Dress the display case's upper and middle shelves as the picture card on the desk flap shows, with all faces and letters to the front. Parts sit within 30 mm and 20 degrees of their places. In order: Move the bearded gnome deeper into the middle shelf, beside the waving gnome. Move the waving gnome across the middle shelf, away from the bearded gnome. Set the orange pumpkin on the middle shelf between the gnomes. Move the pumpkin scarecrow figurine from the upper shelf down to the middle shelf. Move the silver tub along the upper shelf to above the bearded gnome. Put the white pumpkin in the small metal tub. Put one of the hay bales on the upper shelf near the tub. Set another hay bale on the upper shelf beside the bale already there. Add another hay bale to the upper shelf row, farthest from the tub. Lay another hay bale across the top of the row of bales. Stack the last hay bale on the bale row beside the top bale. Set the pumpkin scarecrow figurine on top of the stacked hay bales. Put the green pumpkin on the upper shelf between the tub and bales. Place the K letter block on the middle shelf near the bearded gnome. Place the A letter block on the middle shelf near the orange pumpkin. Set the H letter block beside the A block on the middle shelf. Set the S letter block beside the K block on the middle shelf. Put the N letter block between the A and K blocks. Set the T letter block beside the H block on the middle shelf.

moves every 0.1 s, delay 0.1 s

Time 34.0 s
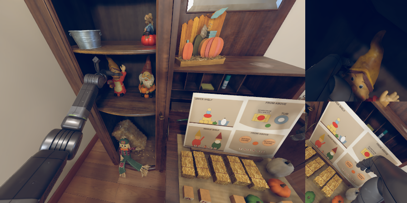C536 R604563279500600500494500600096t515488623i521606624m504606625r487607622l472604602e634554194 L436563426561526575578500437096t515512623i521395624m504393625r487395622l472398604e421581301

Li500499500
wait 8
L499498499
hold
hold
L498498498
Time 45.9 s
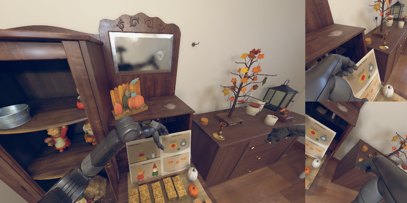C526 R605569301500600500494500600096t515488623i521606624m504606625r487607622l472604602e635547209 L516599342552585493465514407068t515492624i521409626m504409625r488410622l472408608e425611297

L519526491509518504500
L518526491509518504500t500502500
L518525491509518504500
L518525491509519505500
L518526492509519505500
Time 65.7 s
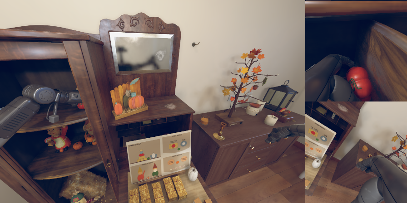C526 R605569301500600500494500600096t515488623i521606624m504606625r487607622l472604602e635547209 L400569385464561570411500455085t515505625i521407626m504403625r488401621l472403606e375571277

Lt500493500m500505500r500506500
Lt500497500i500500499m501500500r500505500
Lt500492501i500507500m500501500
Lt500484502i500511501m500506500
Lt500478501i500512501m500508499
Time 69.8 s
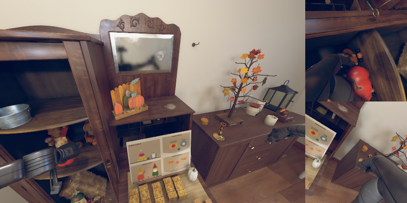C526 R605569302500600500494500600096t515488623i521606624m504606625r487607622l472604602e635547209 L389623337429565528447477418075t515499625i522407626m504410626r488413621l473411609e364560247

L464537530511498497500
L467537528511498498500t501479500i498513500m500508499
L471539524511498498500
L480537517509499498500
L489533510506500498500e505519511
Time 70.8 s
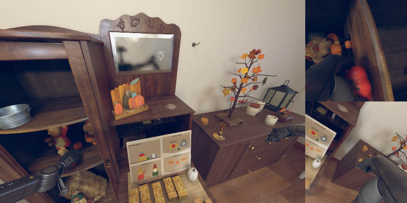C526 R605569302500600500494500600096t515488623i521606624m504606625r487607622l472604602e635547209 L370655353432562539450500413074t517498625i521409626m504410625r488413621l473411609e367577255

L500502500
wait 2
Lt500490500i500505500m500505500
Lt499500500i501500500m500501500
Lt500501500i500499500m500499500r500499500l500499500
Lt500501500i500498500m500498500r500498500l500498499
Lt500501500i500497500m500497500r500497500l500497499
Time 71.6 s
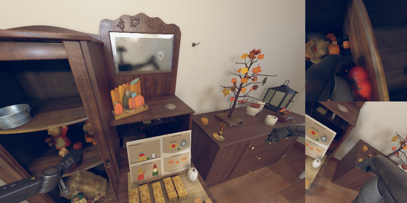C526 R605569302500600500494500600096t515488623i521606624m504606625r487607622l472604602e635547209 L370656353432561539450500413078t515501625i521408626m504408625r488412621l473410609e367578256

Lt500502500i500496500m500497500r500496500
L500500501t500509499i500494500m500488500r500487500l499488495
Lt500515495i500486496m500484498r500480498l499484491
Lt500512496m500487498
Li500492497l499492495
Ll499494496
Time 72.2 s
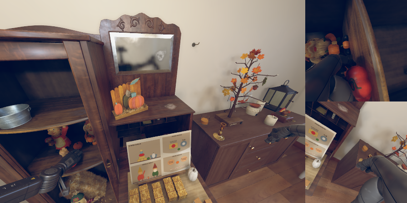C526 R605569302500600500494500600096t515488623i521606624m504606625r487607622l472604602e635547209 L370656353432561539450500413096t515514622i522394623m504392624r488392620l473397603e368578256

hold
hold
Li499499500l499497498
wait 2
Ll500499499
hold
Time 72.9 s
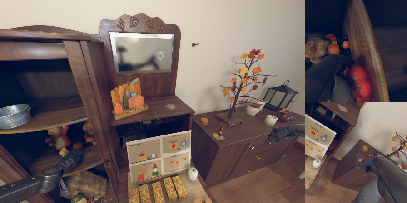C526 R605569302500600500494500600096t515488623i521606624m504606625r487607622l472604602e635547209 L370656353432561539450500413096t515516621i521390622m504390623r488390619l472391599e367578256

L500499500
hold
Ll499497498
hold
L503498500
L509496497l500499499
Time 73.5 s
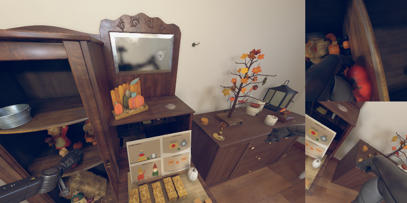C526 R605569302500600500494500600096t515488623i521606624m504606625r487607622l472604602e635547209 L370656353432561539450500413096t515516621i521390622m504390623r488390619l472391599e367578256

L513495495
L514495495
L509496497l499497498
L504498499
L501499500
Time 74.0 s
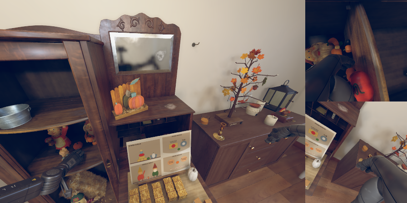C526 R605569302500600500494500600096t515488623i521606624m504606625r487607622l472604602e635547209 L375654351432561539450500413096t515516621i521390622m504390623r488390619l472392600e367577255

Ll499500500
hold
L501498500t500497501i500505502m500502501r500502501l500506504
L507492497499497500500t500492503i500510503m500508502r500507502l501509505
L512482493498493499500t500489503i500512503m500512502r500511502l501510506
L513468488498489498500m500510501r500509501
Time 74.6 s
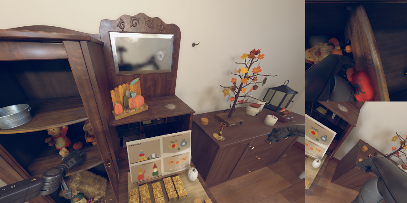C526 R605569302500600500494500600096t515488623i521606624m504606625r487607622l472604602e635547209 L376653350431562538451500413096t515513622i521395624m504393624r488392620l472397603e367576255

L510456483498486498500t500495501i500509500m500511500r500511500l500505502
L505448479498484498500i500512500m500512500r500513500l500506503
L501446477498484498500t500498500i500511500m500512500r500513500l499509502
L498447474499485497500t500493500i500512500m500512500r500513500l499512501
L496449471500485496500t500488500i500512500m500512500r500512500l500512500
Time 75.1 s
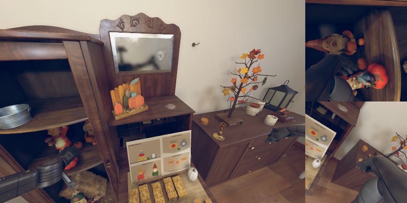C526 R605569302500600500494500600096t515488623i521606624m504606625r487607622l472604602e635547209 L379633341427565520472499404076t515504624i521413625m504413625r488412621l473411609e365567251

L494450468501486495500t500488500i500512500m500512500r500512500l500511500
L494451466502486494500t500488500i500511500m500512500r500511500l500505500
L493452464503487494500t500488500i500505500m500505500r500505500l500505500e502463464
L493453465504488494500t500488500i500504500m500504500r500504500l500504500e505465460
L492452469505489494500t500489500e508468458
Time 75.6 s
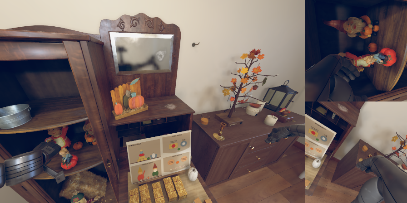C526 R605569302500600500494500600096t515488623i521606624m504606625r487607622l472604602e635547210 L377606322430572504497503400039t515484624i521430625m504430625r488430621l473427609e364546234

L492452474506490494500t500497499i500504499m500503499e510474459
L491452483506491496500t500499500i501500500m500501500
L491451492506492498500t500498500i500501500
L491453502506494499500t500489498i500504499m500502499
L490456508505495500500t500498500i500499500m500499500
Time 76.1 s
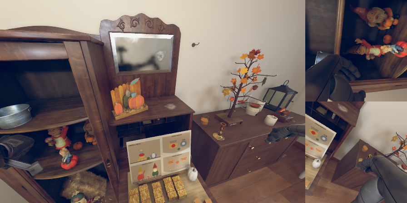C526 R605569302500600500494500600096t515488623i521606624m504606625r487607622l472604602e635547210 L373583312435576502513513402029t515476624i521433625m504432625r488431621l473429609e368538220

L490459514504496501500t500500501
L489459518503495501500
L487456524503495501500t500501500
L484453528502495500500
L482457529501495499500
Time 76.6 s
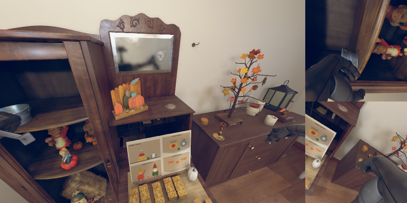C526 R605569302500600500494500600096t515488623i521606624m504606625r487607622l472604602e635547210 L368564319435576502519519404028t515474625i521432625m504432625r488431621l473429609e366541227

L480463527501496498500
L479474524502498496500
L476485520504502493500
L478494516506504493500e498484482
L484500508506505495500e498467461
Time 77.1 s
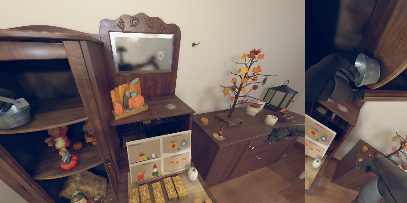C526 R605569301500600500494500600096t515488623i521606624m504606625r487607622l472604602e635547209 L359549330440580502524520405028t515475624i521432625m504431625r488431621l473429609e364559249

L492503502505504497500e501468465
hold
hold
hold
hold
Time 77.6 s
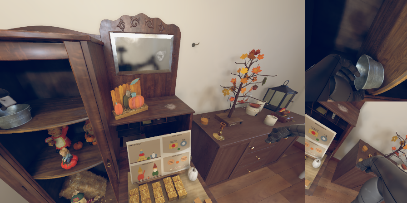C526 R605569302500600500494500600096t515488623i521606624m504606625r487607622l472604602e635547210 L354550333445583510521525406028t515475624i521432625m504431625r488431621l473429609e364548238

hold
hold
L495508501
L489517503
L485522504
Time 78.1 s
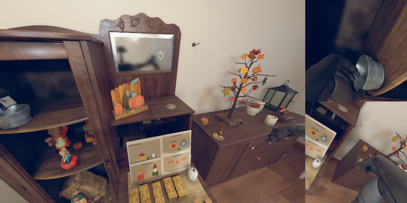C526 R605569302500600500494500600096t515488623i521606624m504606625r487607622l472604602e635547210 L354551333445583510521525406028t515475624i521432625m504431625r488431621l473429609e364548237

L485522504
L487519504
L490515503
L495508502
hold
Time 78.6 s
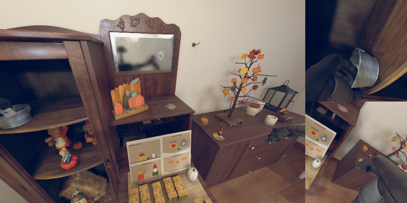C526 R605569302500600500494500600096t515488623i521606624m504606625r487607622l472604602e635547210 L347560334445583510521525406028t515475624i521432625m504431625r488431621l473429609e365544232

hold
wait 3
L501500503
hold
hold
hold
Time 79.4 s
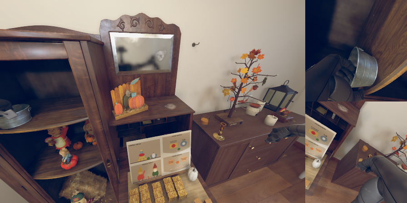C526 R605569302500600500494500600096t515488623i521606624m504606625r487607622l472604602e635547210 L347561334445583510521525406028t515475624i521432625m504431625r488431621l473429609e365544231

Lt500498500i500502500m500503500r500502500l500503500
Lt500496500i500504500m500505500r500505500l500505500
Lt500496500i500505500m500505500l500505500
Lt500496500i500505500m500505500r500505500l500505500
Lt500497500i500505500m500505500r500505500l500506500
Lt500497500i500505500m500505500r500505500l500506500
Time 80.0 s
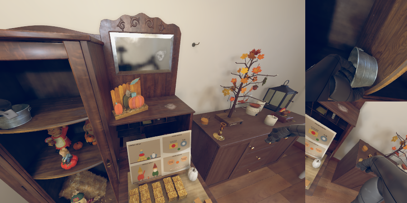C526 R605569302500600500494500600096t515488623i521606624m504606625r487607622l472604602e635547210 L347561334445583510521525406017t515470624i521437625m504438625r488438621l473436609e365544231

Lt500497500i500505500m500505500r500505500l500506500
Lt500496500i500505500m500505500r500505500l500506500
Lt499496500i500505500m500505500r499500500l500506500
Lt499496500i500505500m500505500r500499500
Lt500496500i500505500m500504500r500498500
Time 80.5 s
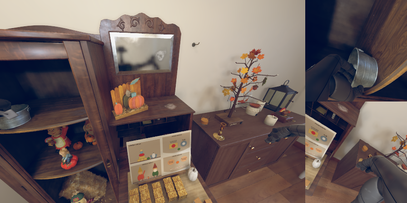C526 R605569302500600500494500600096t515488623i521606624m504606625r487607622l472604602e635547210 L347561334445583510521525406005t515465624i521444626m504445625r488443622l472445610e365544231

Lt500496500m500503500
Lt500497499i500503499m500501499r500501500l500503500
Lt501491497i499505497m500503498l500504500
Lt502485494i499508496m501504497r500502499
Lt502484494i499509497m501505498r500502499
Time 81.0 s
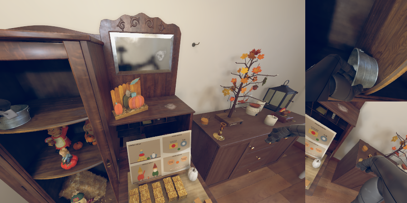C526 R605569302500600500494500600096t515488623i521606624m504606625r487607622l472604602e635547210 L347561334445583510521525406000t515463624i521448626m504448625r488442622l472449610e365544232

Li500509497
hold
L501498502m500506497
L501495502
L500491501
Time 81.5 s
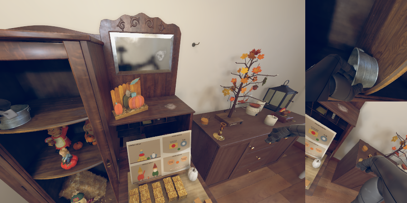C526 R605569302500600500494500600096t515488623i521606624m504606625r487607622l472604602e635547210 L347561334445583510521525406000t516461624i522448626m504448625r488444621l473451610e365544232

L500490501
L501491501
hold
hold
hold
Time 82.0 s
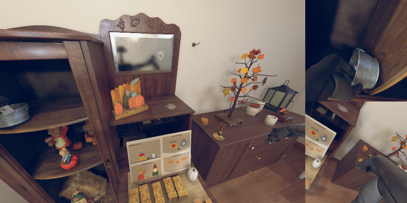C526 R605569302500600500494500600096t515488623i521606624m504606625r487607622l472604602e635547210 L347558334445583510521525405000t516461624i522448626m504448625r487444621l473451610e365545233

L507493507500501500500
L515489514499502500500
L527491523499505500500
L536496529500507500500
L544499532501510500500
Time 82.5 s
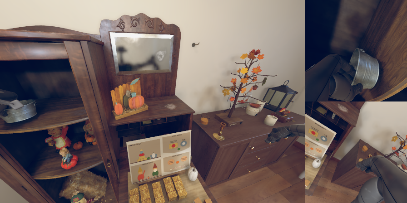C526 R605569302500600500494500600096t515488623i521606624m504606625r487607622l472604602e635547210 L354555340445583512517524404000t515461624i522448626m504448625r487444621l473451610e364552242

L548499533501511500500
L550498532501511500500
L551499532501511500500
L550500533500511500500
L548501533500511501500
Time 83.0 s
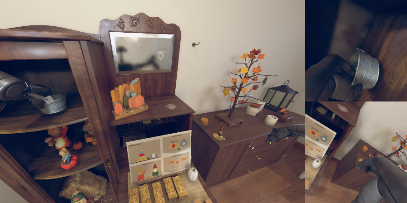C526 R605569301500600500494500600096t515488623i521606624m504606625r487607622l472604602e635547209 L377555356449583522499526403000t515461624i522448626m504448625r487444621l473451609e371570269

L542502530500509501500
L535505525500508500500
L522509516500506499500
L511512507t500485494r500502499
L503513501e496504493
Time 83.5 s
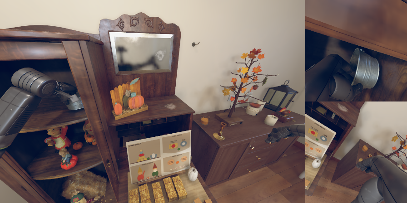C526 R605569301500600500494500600096t515488623i521606624m504606625r487607622l472604602e635547209 L394558368452583528486525404000t515461624i522448626m504448625r487444621l473451610e379574284

L500511500
L499507500
hold
L500500500
hold
hold
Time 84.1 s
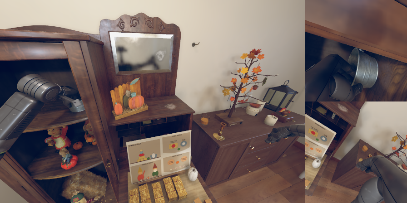C526 R605569301500600500494500600096t515488623i521606624m504606625r487607622l472604602e635547209 L394561368452583529486525404000t515461624i522448626m504448625r487445620l473451609e378576282

Lt500492498i499505498m500503499r501500500
Lt500501500i500501500m500501500r500501500
Li500499500m500499500r500499500l500499500
Lt500501500i500498500m500498500r499498500l500498500
Lt500501500i500498500m500497500r500497500l500497500
Lt500502500i500497500m500497500r500496500l500496500
Lt500509500i500489500m500490500r500491501l500489500
Lt500512500i500485500m500488500r500490501l500485500
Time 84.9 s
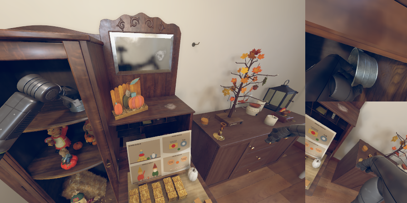C526 R605569301500600500494500600096t515488623i521606624m504606625r487607622l472604602e635547209 L394562368452583529486525404004t515464624i522445626m504445626r487442620l473448609e379576282

Lt500508500i500489500m500489500r500491501
Lr500497500l500492500
Lr500499500l500495500
Li499500500
hold
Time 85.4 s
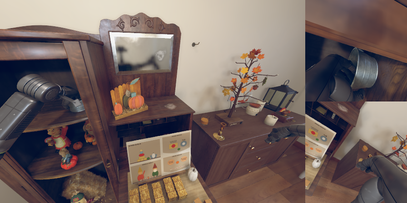C526 R605569301500600500494500600096t515488623i521606624m504606625r487607622l472604602e635547209 L394562368452583529486525404028t515475624i522431626m504432625r487431621l473431610e378576282

hold
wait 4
L501494500
L504485499
L507479499
L508479499
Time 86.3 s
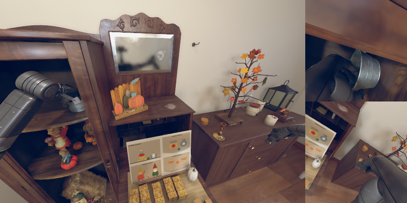C526 R605569301500600500494500600096t515488623i521606624m504606625r487607622l472604602e635547209 L395558368452583529486525404028t515475624i521431626m504432626r487431621l473430609e379575283

L505484499
hold
hold
hold
hold
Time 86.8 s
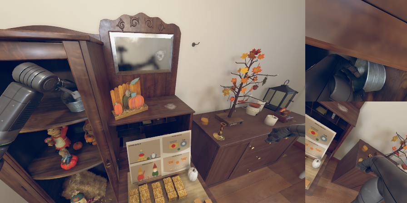C526 R605569301500600500494500600096t515488623i521606624m504606625r487607622l472604602e635547209 L397553367452583529486525404028t515475624i521431626m504432626r487431621l473430609e381572287

L500499500
L501498495500502498500t500505501i500495500m500495500r500495500l500494500
L502496486501504495500t500511501i500489500m500489500r500489500l500489500
L503497474501506492500t500516500i500485500m500485500r500487500l500486500
L505501463499507491500t500515500i500486500m500485500r500486500l500486499
L507506454497508491500t500510499r500490500
